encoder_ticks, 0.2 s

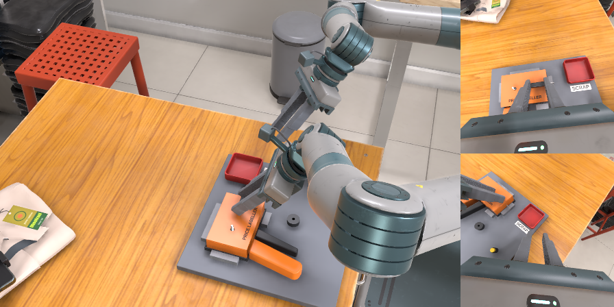R joints 80 10 -68 121 -122 99 64, 543 107 104, 45 33 -83, 59 -81 0, 28. L joints -42 128 34 139 -122 57 96, 559 309 70, 58 4 -82, 6 -100 0, 35. Torso joints 519. Camera 283 1009 1006, 27 -63 -72, -93 -38 -2
2958,2162,1273,3422,664,3179,2773,28,1574,3508,2437,3625,657,2701,3140,35,519

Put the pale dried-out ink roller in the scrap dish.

2958,2162,1273,3422,664,3179,2773,28,1590,3509,2438,3623,679,2700,3128,24,519
